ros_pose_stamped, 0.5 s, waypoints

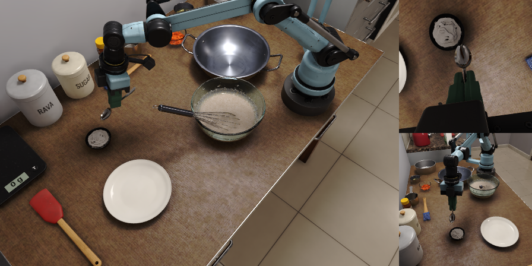R 583 79 115, 20 9 -98, 41 -91 0, 5. Camera 378 646 805, -3 -55 -84, -100 5 0
pose: {position: {x: 0.5829, y: 0.0789, z: 0.1150}, orientation: {x: -0.972, y: -0.208, z: -0.108, w: 0.024}}
gripper: {position: 0.0052}

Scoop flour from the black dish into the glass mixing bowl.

pose: {position: {x: 0.5750, y: 0.1065, z: 0.1088}, orientation: {x: -0.979, y: -0.205, z: -0.017, w: 0.003}}
gripper: {position: 0.0000}
